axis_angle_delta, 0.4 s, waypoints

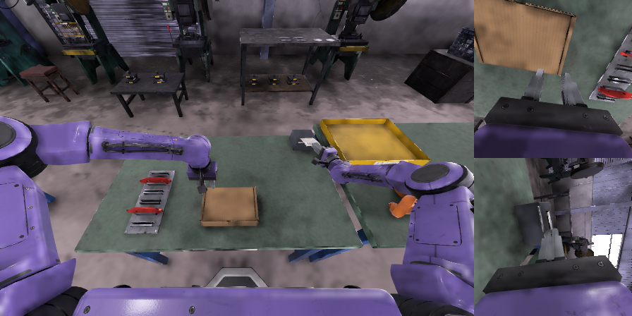R 711 -409 115, 96 18 -19, 19 4 98, 0. L 447 119 164, 3 0 -100, -1 100 0, 38. Base. Head 0 50. Camera 129 0 708, 64 0 -77, 0 -100 0

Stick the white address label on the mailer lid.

right position: -7.2 3.2 2.6; rotation: -0.32 -0.79 -0.51 0.1; gripper: 0.0
left position: 0.0 0.0 0.0; rotation: 0.08 -1.00 0.00 0.1
base: 0.0 0.0 0.0
head: 0.1 0.0
